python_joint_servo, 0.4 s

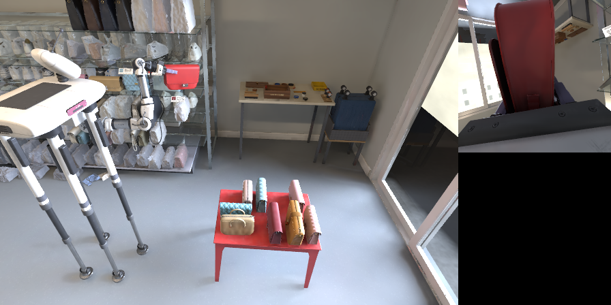R joints 80 85 -24 105 36 -105 22, 598 -454 1404, 64 -69 -34, 72 69 -7, 60. Torso joints 671. Base. Camera -948 -1186 1969, 79 18 -59, 23 -97 1
arm.servo_j([1.392, 1.478, -0.416, 1.833, 0.625, -1.825, 0.376])
arm.gripper.move(0.060)
torso.move(0.671)
base.move(0.000, 0.000, 0.000)

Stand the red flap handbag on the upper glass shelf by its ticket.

arm.servo_j([1.393, 1.475, -0.416, 1.838, 0.622, -1.819, 0.376])
arm.gripper.move(0.051)
base.move(0.054, 0.078, -0.023)
